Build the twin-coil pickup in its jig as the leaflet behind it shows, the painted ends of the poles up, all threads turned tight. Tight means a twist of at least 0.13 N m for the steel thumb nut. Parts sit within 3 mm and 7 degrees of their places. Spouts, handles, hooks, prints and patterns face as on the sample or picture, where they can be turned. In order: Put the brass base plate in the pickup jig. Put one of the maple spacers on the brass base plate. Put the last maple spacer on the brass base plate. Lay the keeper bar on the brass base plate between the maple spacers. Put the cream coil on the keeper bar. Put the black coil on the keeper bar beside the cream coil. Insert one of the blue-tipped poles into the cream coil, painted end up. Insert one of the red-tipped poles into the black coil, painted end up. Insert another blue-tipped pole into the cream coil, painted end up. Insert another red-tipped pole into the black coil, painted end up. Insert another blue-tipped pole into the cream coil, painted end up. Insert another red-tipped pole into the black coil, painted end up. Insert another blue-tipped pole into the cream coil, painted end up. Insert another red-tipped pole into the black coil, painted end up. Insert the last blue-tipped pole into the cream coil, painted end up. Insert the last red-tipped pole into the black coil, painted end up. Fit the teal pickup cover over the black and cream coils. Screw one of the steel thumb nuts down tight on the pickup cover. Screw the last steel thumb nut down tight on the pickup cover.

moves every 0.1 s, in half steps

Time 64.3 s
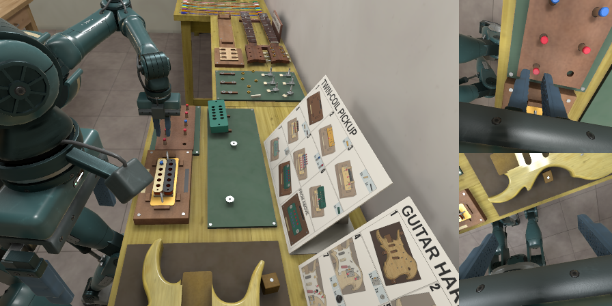C543 R462582293500600500493500400110e413546239 L457645418500600499600500505018e420580482

hold
L500500500
hold
L500502500
L500512500
L500522500
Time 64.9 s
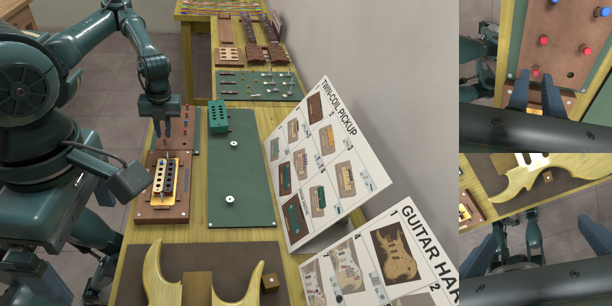C543 R462582293500600500493500400110e413545239 L457645418500600500600500505018e420580482

L500522500
L500516500e501512502
L500510500e499510503
Le502510499
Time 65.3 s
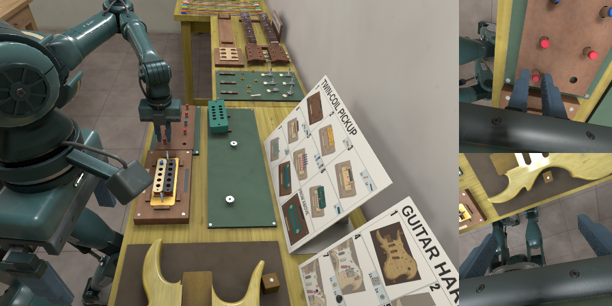C543 R462582293500600500493500400110e413546239 L457649418500600500600500505018e420582482

hold
hold
hold
L500500500500500500483
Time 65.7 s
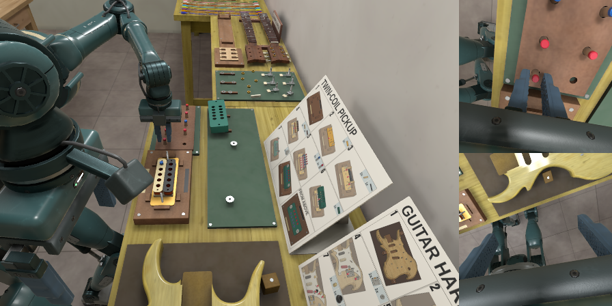C543 R462582293500600500493500400110e413545239 L458649418500600500600500505018e421583482

hold
hold
hold
L500496500
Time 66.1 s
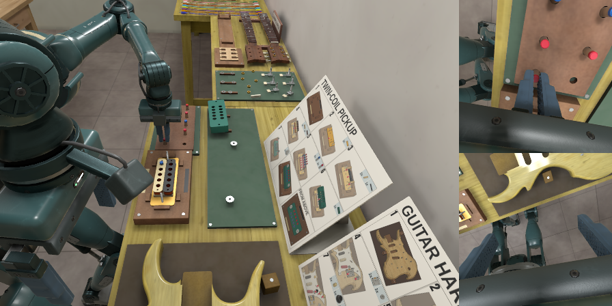C543 R462582293500600500493500400110e413545239 L457649418500600500600500505008e421583482

L500478500
L502458495
L508436474
L515428451e547450472
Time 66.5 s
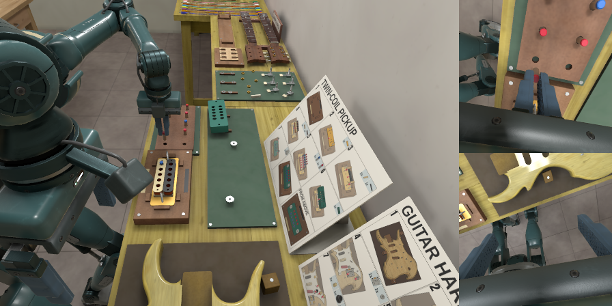C543 R462582294500600500493500400110e413545239 L459639414500600500600500505008e422580482

L523444426
L528470408
L531490400499500498500
L532502402
